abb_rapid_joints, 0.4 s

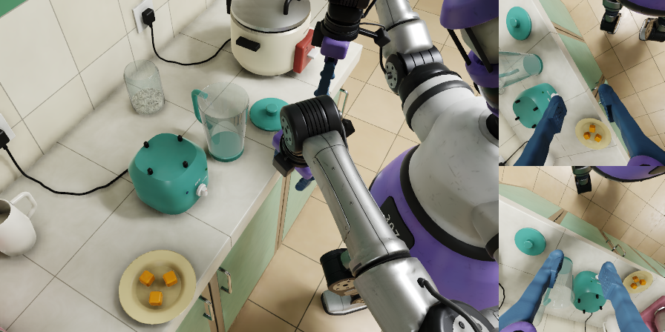R joints -4 118 50 136 -42 93 -86, 248 -265 332, 8 2 -100, 52 85 6, 49. L joints 116 9 -89 94 -60 76 -67, 374 -87 299, -5 -30 -95, -47 85 -25, 46. Torso joints 248. Camera 566 348 948, -15 -58 -80, -97 24 0
T_ROB_R: MoveAbsJ [-4.4,117.7,50.4,135.9,-42.2,93.0,-86.2], vmax, fine, tool0;
T_ROB_R: g_MoveTo 49.5;
T_ROB_L: MoveAbsJ [116.2,9.3,-88.6,94.4,-59.7,75.9,-66.5], vmax, fine, tool0;
T_ROB_L: g_MoveTo 45.8;
Set_torso [248.3];

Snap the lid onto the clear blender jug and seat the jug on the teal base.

T_ROB_R: MoveAbsJ [-3.3,114.3,39.2,137.2,-56.0,88.8,-61.4], vmax, fine, tool0;
T_ROB_L: MoveAbsJ [114.6,12.1,-97.4,106.2,-72.5,47.1,-30.9], vmax, fine, tool0;
Set_torso [247.4];
